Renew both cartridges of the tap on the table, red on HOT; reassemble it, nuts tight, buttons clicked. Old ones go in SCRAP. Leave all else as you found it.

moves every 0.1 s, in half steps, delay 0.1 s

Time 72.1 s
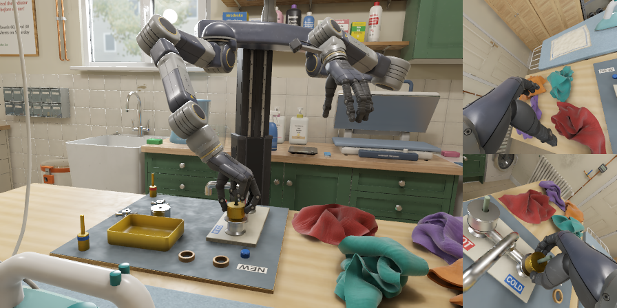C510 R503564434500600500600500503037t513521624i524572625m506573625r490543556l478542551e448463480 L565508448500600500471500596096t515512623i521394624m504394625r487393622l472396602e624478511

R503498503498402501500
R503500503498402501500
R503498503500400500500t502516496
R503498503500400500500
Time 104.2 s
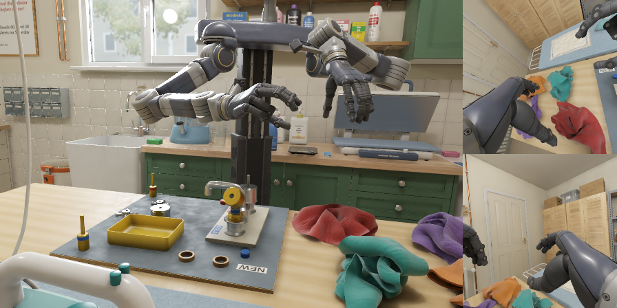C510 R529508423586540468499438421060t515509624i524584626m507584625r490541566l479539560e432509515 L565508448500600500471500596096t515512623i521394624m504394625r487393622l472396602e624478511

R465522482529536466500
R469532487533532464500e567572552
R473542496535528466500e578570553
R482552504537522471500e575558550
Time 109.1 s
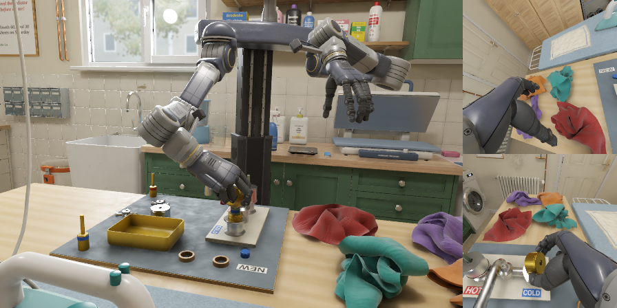C510 R501557431527584547587500450044t515517624i524576626m507577625r490541566l479539560e460514494 L565509448500600500471500596096t515512623i521394624m504394625r487393622l472396602e624478511

Rt500504500i500494500m500495500
Rt500499500i500499500m500495500
Rt501502500i499497500m500499500
Rt501510499i499494499m500497499r500500499l500500499
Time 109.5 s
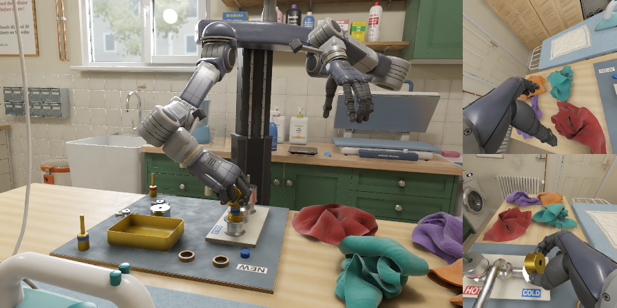C510 R501557431527584547587500450039t515518624i524573626m507572626r490541566l479539560e460514494 L565509447500600500471500596096t515512623i521394624m504394625r487393622l472396602e624478511

Rt501517497i499492498m500495498r500500497l500500497
Rm499494498l501500497
Rt501516497i499491498m499493498r500500497
R503488503i499490498r500500497l501501498
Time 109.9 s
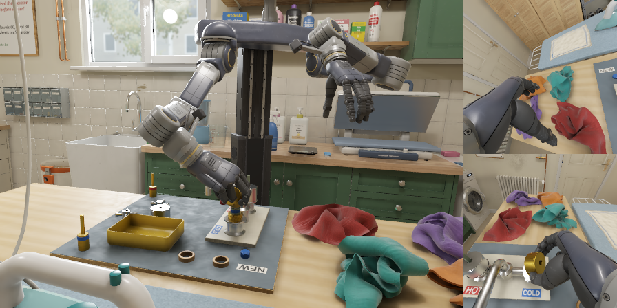C510 R501557431527584547587500450037t515519624i524572626m506571625r490541563l479539557e460514494 L565509448500600500471500596096t515512623i521394624m504394625r487393622l472396602e624478511

R503478503l500500498
R501470504r500500497l500500498
R499466504m500493498l500500498
R501468502t502518497i499490498m500492498r500501497l500501498
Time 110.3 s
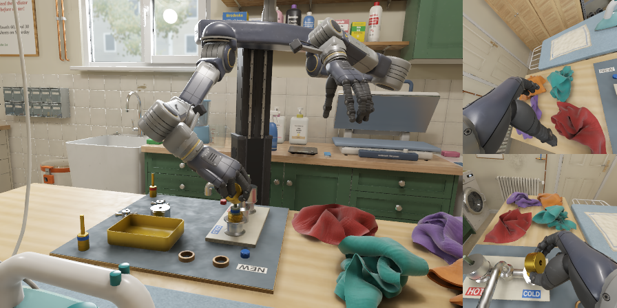C510 R501553431527584547587500450037t514519624i524572626m506571625r490540560l479539555e460514494 L565509447500600500471500596096t515512623i521394624m504394625r487393622l472396602e624478511

R501472504498500501500t503518496i499489498l500501498
R504478505485498507500m500492497r500501498l500501498e489504512
R504488507473500513500r500501498e483516526
R505490509468500517500
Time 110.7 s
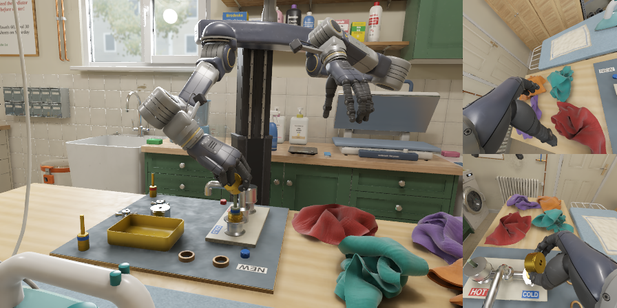C510 R501548431525587543587500451037t514519624i524571626m506571625r490541557l478541552e458514495 L565509447500600500471500596096t515512623i521394624m504394625r487393622l472396602e624478511

R503492510468500519500
R505492509468500519500
R505492509468500517500
R504492507468500517500
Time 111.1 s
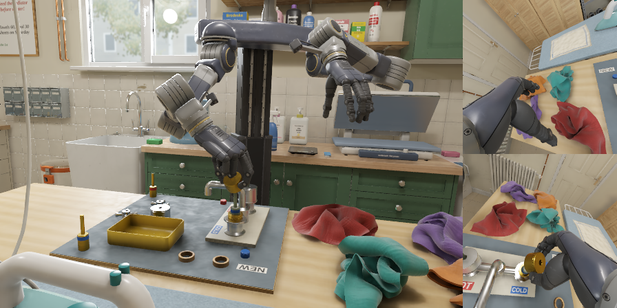C510 R501547431512597520587499451037t515519624i524571626m506570625r490542556l478541551e456520503 L565508448500600500471500596096t515512623i521394624m504394625r487393622l472396602e624478511

R504494507468500517500
R503494510466500517500
R503494510466500519500
R505494509468500519500
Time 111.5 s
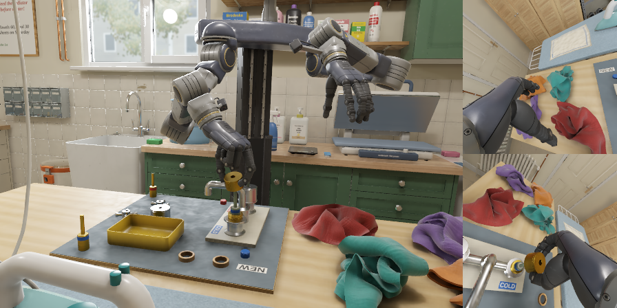C510 R501546431499600495587498451037t515519624i524571626m506570625r490542556l478541551e456525511 L565509447500600500471500596096t515512623i521394624m504394625r487393622l472396602e624478511

R504496507468500519500
R504496507468500517500t501519496m500493498r499501500l500501500
R504496507469500516500
R502496506480498510500
